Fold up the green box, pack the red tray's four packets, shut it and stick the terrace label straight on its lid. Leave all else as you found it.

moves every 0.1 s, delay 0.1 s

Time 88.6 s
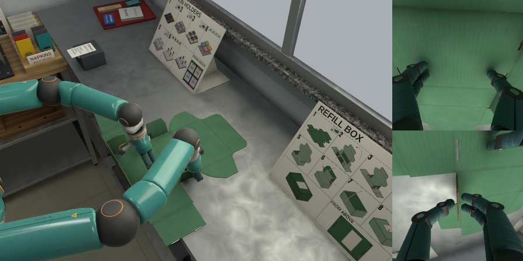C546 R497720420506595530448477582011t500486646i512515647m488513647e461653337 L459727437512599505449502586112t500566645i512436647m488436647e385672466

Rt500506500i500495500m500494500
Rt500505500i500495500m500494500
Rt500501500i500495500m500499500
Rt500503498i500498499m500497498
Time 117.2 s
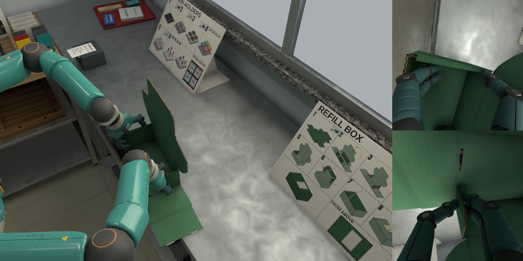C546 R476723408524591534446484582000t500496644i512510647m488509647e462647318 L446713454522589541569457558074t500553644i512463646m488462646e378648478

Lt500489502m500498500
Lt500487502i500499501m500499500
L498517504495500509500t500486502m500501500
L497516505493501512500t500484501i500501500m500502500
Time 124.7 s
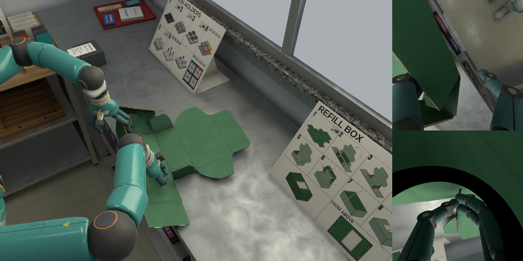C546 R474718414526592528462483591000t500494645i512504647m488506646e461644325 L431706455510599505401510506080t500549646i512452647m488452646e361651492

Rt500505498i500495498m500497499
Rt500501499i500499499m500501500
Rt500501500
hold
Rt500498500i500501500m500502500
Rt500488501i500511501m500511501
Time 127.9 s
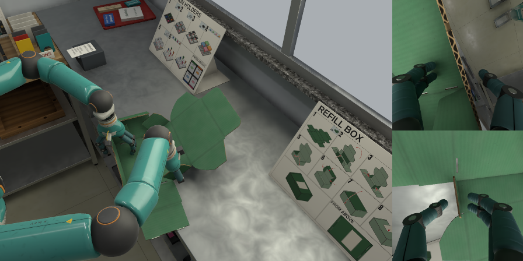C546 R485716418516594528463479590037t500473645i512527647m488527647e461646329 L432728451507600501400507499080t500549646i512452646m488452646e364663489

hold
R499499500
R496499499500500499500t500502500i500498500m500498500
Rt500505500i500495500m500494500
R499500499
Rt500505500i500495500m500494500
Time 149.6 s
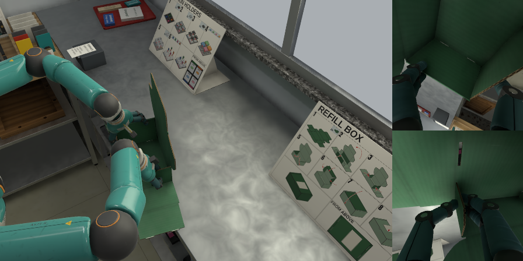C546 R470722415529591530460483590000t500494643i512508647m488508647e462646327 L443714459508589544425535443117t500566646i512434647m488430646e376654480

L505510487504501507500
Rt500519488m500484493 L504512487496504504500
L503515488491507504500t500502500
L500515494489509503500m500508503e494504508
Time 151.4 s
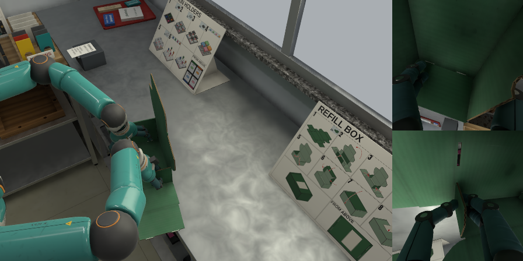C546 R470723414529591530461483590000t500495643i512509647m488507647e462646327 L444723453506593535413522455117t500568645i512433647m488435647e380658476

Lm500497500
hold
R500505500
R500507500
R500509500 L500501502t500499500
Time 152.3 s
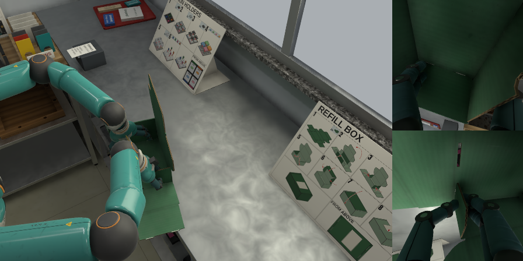C546 R470723414529591530461483590000t500495642i512510647m488508647e462647327 L443723454506594533413521455119t500568646i512433647m488432647e379658477

L498503511
L498502510498500500500m500500499
L499501507
L499502507
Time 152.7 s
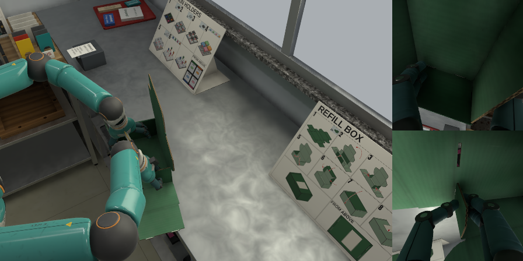C546 R470723414529591530461482590000t500496642i512509647m488508647e462647327 L442724457508595529412520457119t500568646i512433647m488432646e375658481

hold
Lm500501501
Rt500517490m500483492
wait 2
L500503505m500501501
L499505506
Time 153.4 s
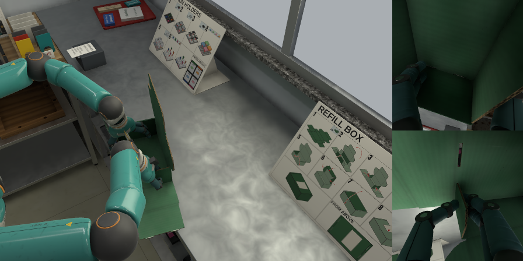C546 R470723415529591531460482590000t500496642i512509647m488508647e462647327 L442724458508595529412521457118t500568646i512433647m488432646e375658481

L499507506
L499508506
L499508506499498500500
L499509507m500502501
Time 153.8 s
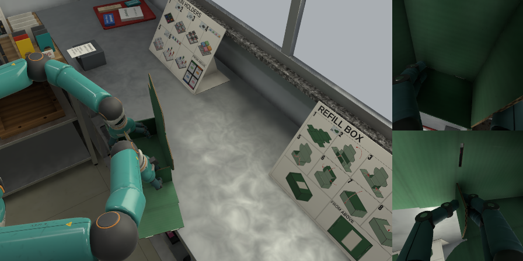C546 R470723415529591531460482590000t500496642i512509647m488508647e462647327 L442725458509595529412521458119t500568646i512433647m488432646e374659481

L499508507
Rt500516491i500481491m500481491 L500506505m500503501
L500505505501497501500
Lm500504501
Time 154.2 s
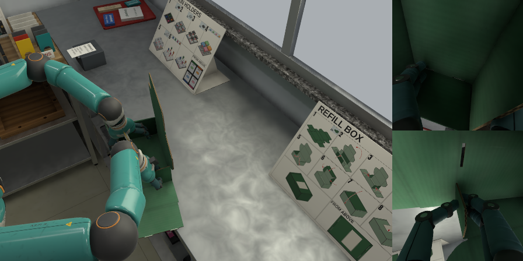C546 R470723415529591531460482590000t500496642i512509647m488509647e462647327 L442726459510595528412522458119t500568646i512433647m488431646e373660482

hold
Lt500501499
L500504504m500505501
L501503502
L503499499499494500500
L506493495499491498500t500499500m500505501
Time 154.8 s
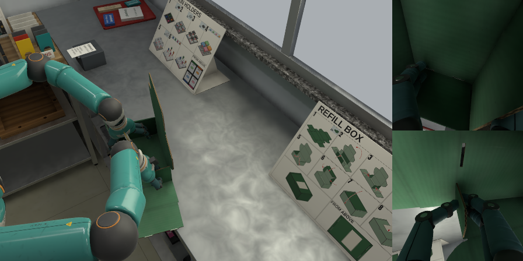C546 R470723415529591531460482590000t500496642i512509647m488509647e462647327 L442726459509595529412521457120t500569645i512433647m488432646e374660482

L509484493499487497500
L511477492499484495500t500499501
L508474495499487494500e504486497
L503474500500493494500m500498500
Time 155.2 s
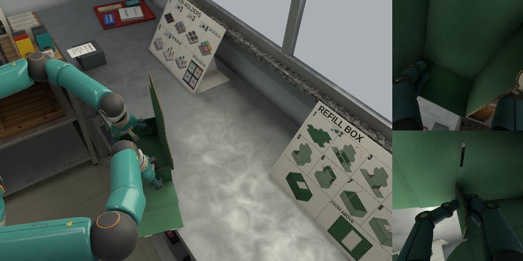C546 R470723415529591531460482590000t500496642i512509647m488509647e462647327 L445718456510595529423526442116t500569645i512433647m488437647e376658480

L500478505499498495500m500497499
L499484508496500496500m500496499
L499492508494501497500
R501508498 L499500506494500499500
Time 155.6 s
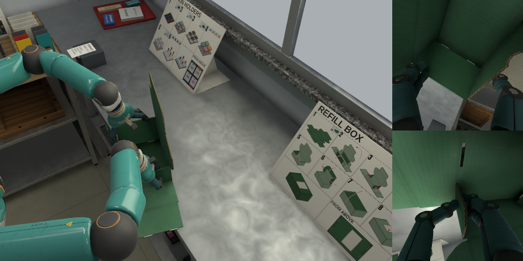C546 R470723415529591531460482590000t500496642i512509647m488508647e462647327 L445710458516595526427529438119t500570645i512433647m488434647e373653483

R501507498 L500505503496499500500t500498500
R501505498 L501508501498499501500m500499500
R501504498 L501509500
R501503498 L501512500
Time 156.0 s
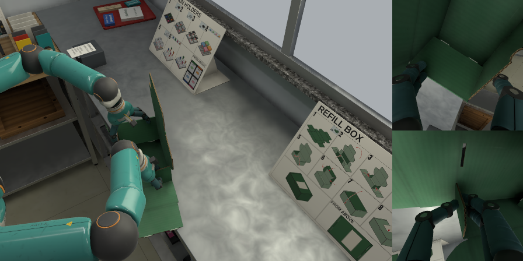C546 R470723415529591530460483590000t500495642i512509647m488509647e462647327 L445711459516596521427526437120t500569645i512433647m488431646e371654485

R501502499 L501513500t500498501
L500512500m500506503
L500511500m500509504
Lm500512505
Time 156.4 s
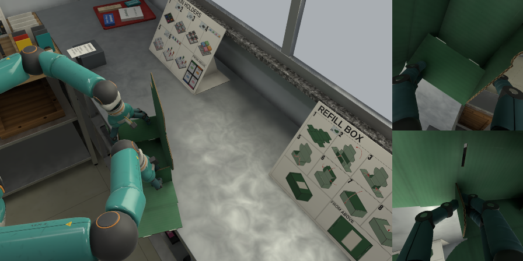C546 R470723414529591530460483590000t500495642i512509647m488509647e462647327 L445713458518596522428528437123t500569645i512433647m488424644e371655485

Lm500514505
Lm500516505
Lm500517505
R501503500 L501508501499501505500m500519506
R501505500 L502507501502503507500m500520506
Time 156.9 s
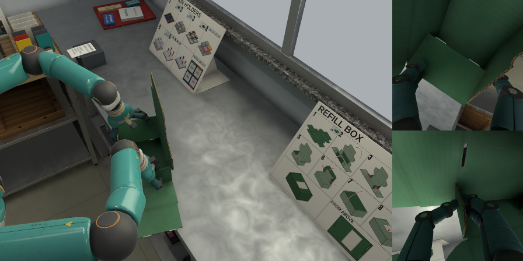C546 R470723414528591530460483590000t500495642i512509647m488509647e462647327 L445713458518596523428529437123t500569645i512433647m488425644e371655485

R501506500 L503507499507504509500t500497501m500521506
R502507499 L504509497512505511500m500521505
R502508499 L505512494512505512500
R502510499 L505516491508503511500t500496501m500518504
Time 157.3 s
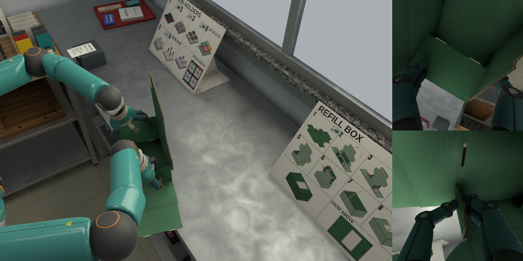C546 R470723414529591530460483590000t500495642i512509647m488508647e462647327 L446713458511593535423530444120t500569645i512433647m488431646e377654479

L503518493502502509500m500515503
L500518496496503507500m500512502e505506494
Rt500516492m500480491 L499516502492504505500m500508501
L498512509491503504500m500503500
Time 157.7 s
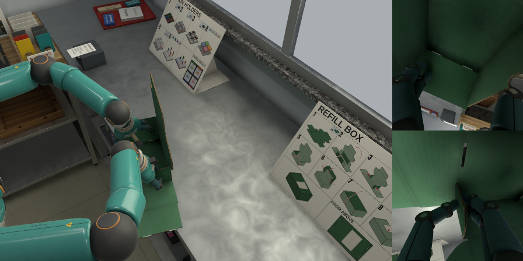C546 R470723414529591530460483590000t500495642i512509647m488508647e462647327 L447718455503592540417525450112t500567646i512433647m488443649e383656472

L497510514491502504500m500498500
L496507515494502503500t500499500m500495499
L496507514496503502500m500493499
L497507510498504502500t500501500m500492499
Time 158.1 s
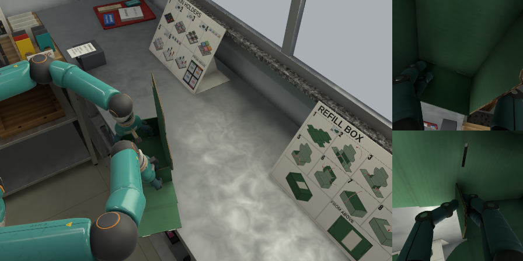C546 R470723415529591530460483590000t500495642i512509647m488508647e462647327 L445721458500596530414515452111t500566646i512433647m488444649e379657476

L498505507500503502500m500491499
L499504505500501502500t500502500m500491498
Lm500491498
Lm500492498
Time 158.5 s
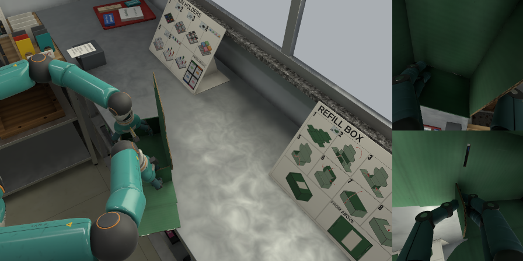C546 R470723415529591530460482590000t500495642i512509646m488509647e462647327 L444722460500596528411513457115t500567646i512433647m488438648e378658478

R501510498 Lm500493498
L499501505501501501500m500494498
L498500508501506502500m500495498
L496499512501513504500
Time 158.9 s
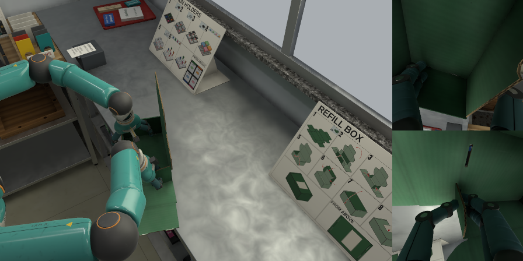C546 R470723415529591530460482590000t500495642i512509646m488509647e462647327 L444723460500596528410512458118t500568646i512433647m488432647e378658478

L494498515501520506500
L492497517501524507500
L492496518501526508500m500498499e491491509
L494496517503527508500m500500499e491490508
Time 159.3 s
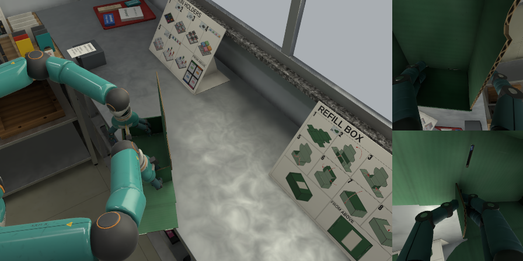C546 R470723415529591530460483590000t500495642i512509647m488508647e462647327 L441721465500596528401505485120t500568646i512433647m488430646e375657481

L495496517504527507500m500501500e492491507
L496497516504527506500m500502501
L497497516505528506500m500503501
L498498515506528505500m500505502
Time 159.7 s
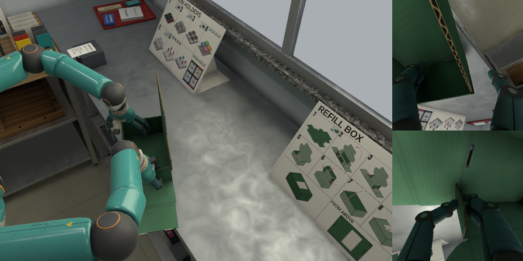C546 R470723415529591530460483590000t500495642i512509647m488508647e462647327 L439719472503595533403494525121t500568646i512433647m488428645e371653485

L500497514506527505500m500506502
L502497514506527505500m500506502
L503497513506527505500m500506502
L504498511505523504500m500507502
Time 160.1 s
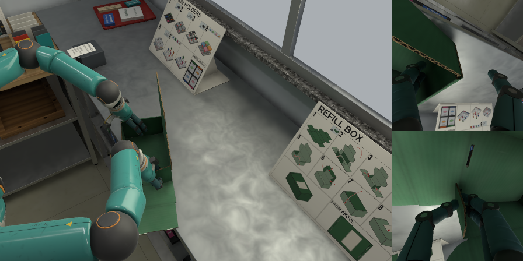C546 R470723415529591530460482590000t500495642i512509646m488509647e462647327 L439718478511592538423484561120t500568646i512433647m488430646e367651488

L504499508504517502500e495493503
L502499505503511501500m500507502e497495502
L501500503m500507502
Lm500507502
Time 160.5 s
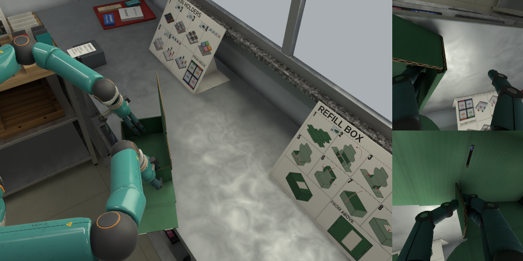C546 R470723415529591530460483590000t500495642i512509646m488509647e462647327 L440717481518590540442476578119t500568646i512433647m488431646e364649490

Lm500507502
Rt500515492m500479489
L501501501500500501500t500499500m500504501
L503501501501503502500t500495501i500503501m500506502
L504501501501505502500
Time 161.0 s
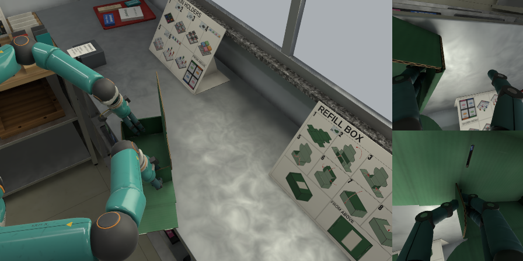C546 R470723415529591530460483590000t500495642i512509646m488508647e462647327 L441717481518590540444476579118t500567646i512433647m488432646e364649490

L505501501501506502500t500496501i500503501
L506502500502506502500i500502500
L506502499502507502500t500498500m500504501
L506501499502507502500t500499500
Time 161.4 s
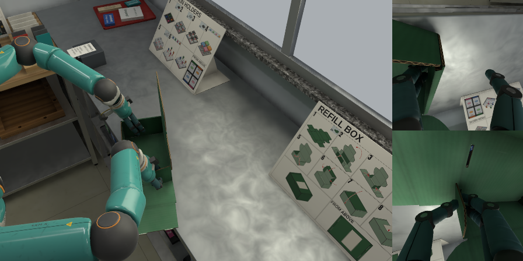C546 R470723415529591530460483590000t500495642i512509646m488508647e462647327 L443717481519589541453472584111t500563647i512436648m488435647e365649489

L506501500502507502500t500499500
L506502500501507502500t500499500i500501500m500503500
L505502500500507502500i500502500m500504500
L505502499499507502500t500499500
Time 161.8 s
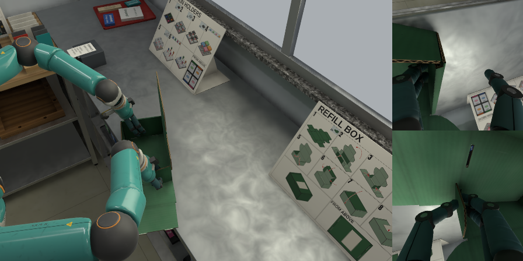C546 R470723415529591530460483590000t500495642i512509646m488508647e462647327 L445717481521589540463470588107t500561647i512437648m488437647e366649488

L505502499499507501500t500499500
L505503499498507501500t500498500i500502500m500503500
L504503499498507501500
L504503499498506501500i500502500
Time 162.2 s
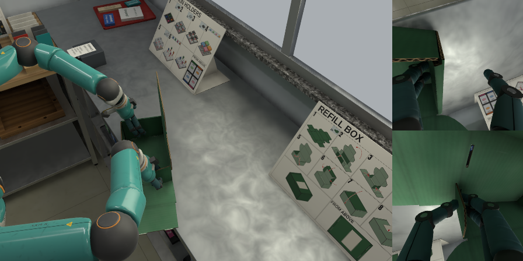C546 R470723415529591530460483590000t500495642i512509646m488508647e462647327 L446718480524590536473471592103t500560647i512439648m488440647e366649489

L503503499498505500500t500499500i500502500m500502500
L503503499499503500500t500498499i500503500m500503500
Lt500497499i500503500
L501501500i500503500m500503500
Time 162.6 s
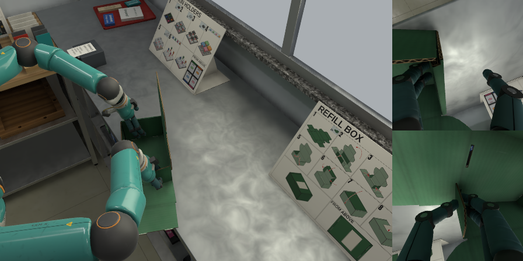C546 R470723415529591530460483590000t500495642i512509646m488508647e462647327 L447719480525591532479473594099t500557647i512441648m488442647e365650489

Lt500497500i500504500m500503500
hold
Lt500497500i500504500m500503500
Li500504500m500503500
